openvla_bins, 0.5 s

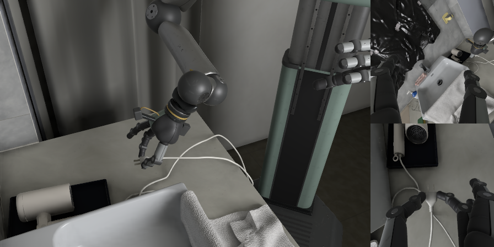R -104 86 1008, -53 72 44, -28 -65 71, 19, tips 0 -21 145, 23 79 144, 0 16 147, -23 80 145. L 243 -80 647, -98 19 5, 7 11 99, 126, tips 0 75 145, 23 -74 147, 0 -74 147, -23 -74 147. Camera 798, 1 -77 -63

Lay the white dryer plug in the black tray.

50 149 102 129 144 139 8 128 129 128 128 128 128 128 127 127 128 128 128 128 128 128 128 128 128 255 128 128 128 128 128 128 128 128 128 128 128 128
